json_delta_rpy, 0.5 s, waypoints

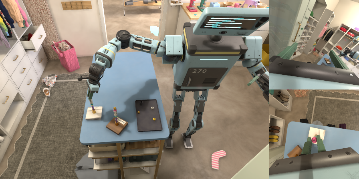R 254 -792 193, 16 -34 -93, -90 -44 0, 18. L 445 117 430, 60 -80 -7, -76 -59 27, 110. Base. Camera 1045 -482 1046, -71 -1 -71, -1 100 -1

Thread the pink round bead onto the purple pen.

{"right": {"position": {"x": 0.1, "y": 0.0, "z": -4.3}, "grip": 0.28}, "left": {"position": {"x": 0.0, "y": 0.1, "z": 0.0}}}
